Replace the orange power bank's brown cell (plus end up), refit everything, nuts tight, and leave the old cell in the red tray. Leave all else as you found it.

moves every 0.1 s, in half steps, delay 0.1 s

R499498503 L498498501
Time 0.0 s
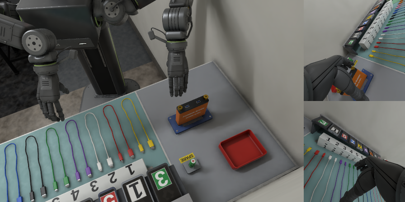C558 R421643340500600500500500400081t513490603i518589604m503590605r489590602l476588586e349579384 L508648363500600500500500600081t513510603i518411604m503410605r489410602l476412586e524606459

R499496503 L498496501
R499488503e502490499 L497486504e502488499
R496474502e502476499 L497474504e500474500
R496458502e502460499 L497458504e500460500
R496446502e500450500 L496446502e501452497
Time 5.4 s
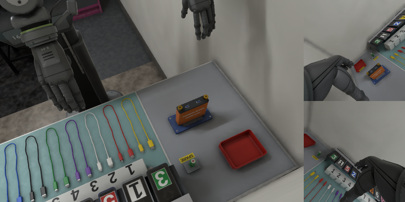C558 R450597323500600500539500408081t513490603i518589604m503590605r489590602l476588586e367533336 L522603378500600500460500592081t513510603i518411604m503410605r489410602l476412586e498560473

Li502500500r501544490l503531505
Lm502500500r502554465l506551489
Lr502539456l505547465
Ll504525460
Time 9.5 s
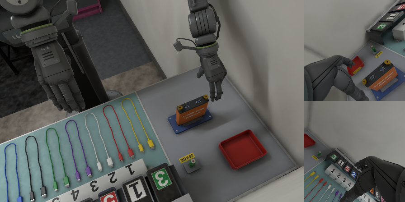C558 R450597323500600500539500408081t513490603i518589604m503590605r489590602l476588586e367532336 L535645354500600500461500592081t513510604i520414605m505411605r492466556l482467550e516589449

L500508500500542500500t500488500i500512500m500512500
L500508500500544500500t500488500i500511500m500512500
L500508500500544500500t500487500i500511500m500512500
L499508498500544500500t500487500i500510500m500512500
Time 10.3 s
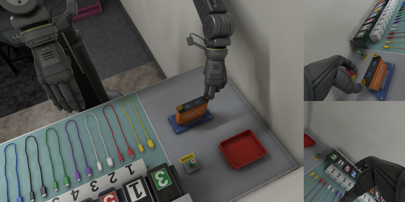C558 R450597323500600500539500408081t513490603i518589604m503590605r489590602l476588586e367532336 L536649354500600501508499600032t513483605i520439606m505437605r492466556l482467550e517591445

L500508500500544500500t501480494i499511497m500510496r500500498l500500498
L500508500500544500500t500496499i500502499m500502499r500500499l501500500
L500508500500544500500t500503501i500497501m500499501r500500501
L499508498500546500500r500500501l500500501
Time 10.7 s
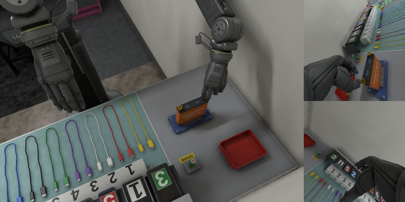C558 R450597323500600500539500408081t513490603i518589604m503590605r489590602l476588586e367532336 L537650353500600501533499594012t513471602i519447604m505445603r492466555l482467549e517593441

L500508500500544500500
L499508498500544500500
L498508501500540500500
L498506501500528500500
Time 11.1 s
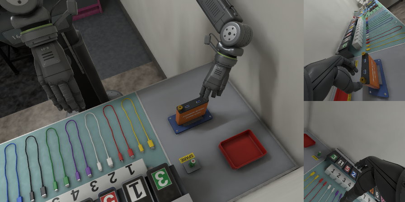C558 R450597323500600500539500408081t513490603i518589604m503590605r489590602l476588586e367532336 L537652353500600500556500583026t513480604i519441606m505441605r492466556l482467550e518596435

hold
hold
L496498502499502498500
hold
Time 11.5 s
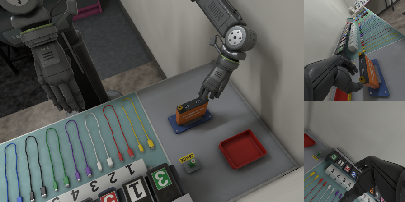C558 R450597323500600500539500408081t513490603i518589604m503590605r489590602l476588586e367532336 L537653353500600500566500575026t513480604i519441606m505441605r492466556l482467550e518597432

hold
hold
L496510502
L496522502
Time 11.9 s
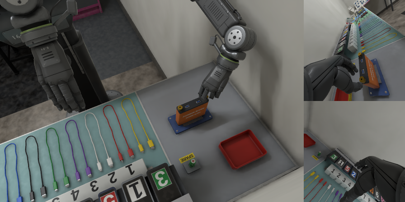C558 R450597323500600500539500408081t513490603i518589604m503590605r489590602l476588586e367532336 L537653353500600500566500575026t513480604i519441606m505441605r492466556l482467550e518597432

L496530505
L496530505
L496526505
L496520502
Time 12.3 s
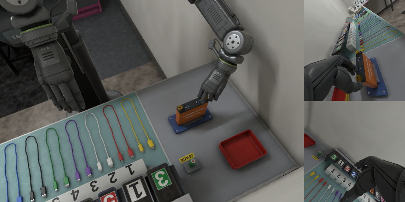C558 R450597323500600500539500408081t513490603i518589604m503590605r489590602l476588586e367532336 L537658353500600500566500575026t513480604i519441606m505441605r492466556l482467550e518599432

L496512502
hold
Li501499500
Lm500499500
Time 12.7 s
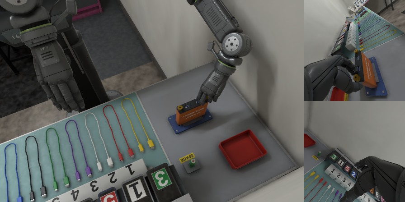C558 R450597323500600500539500408081t513490603i518589604m503590605r489590602l476588586e367532336 L537660353500600499566500575026t513480604i519442605m505442605r492466556l482467550e518599431

hold
Li501498500
hold
Li501498501m500499501
L497500504t500495500i500503501m500504501
L497496504
L497494504t500495500i500505500m500505500
L497496504502500499500t500496500i500506500m500506500
